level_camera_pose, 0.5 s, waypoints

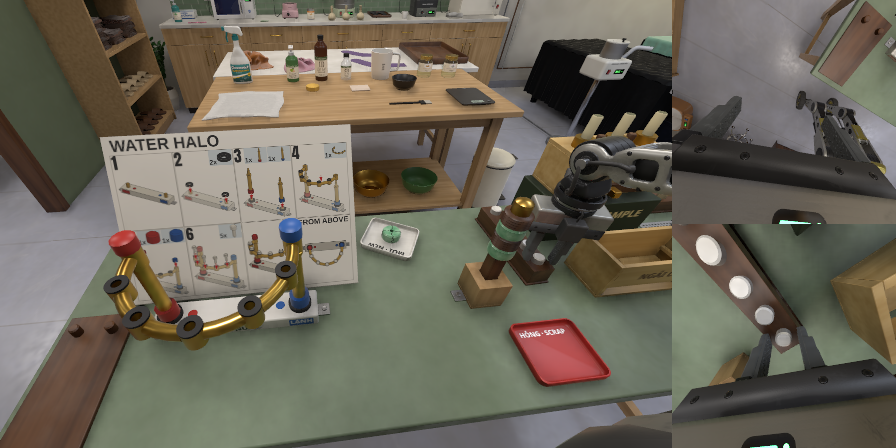R 396 438 407, 0 100 0, 97 0 -24, 36. L -536 195 17, 0 100 0, 92 0 39, 110. Base. Head -23 41. Camera 1345, 0 66 75, 100 0 0
R599610352500600500597500476036 L366549254500600500592500539110 B500500500 E500500

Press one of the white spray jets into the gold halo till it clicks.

R599610352500600500597500476000 E501500
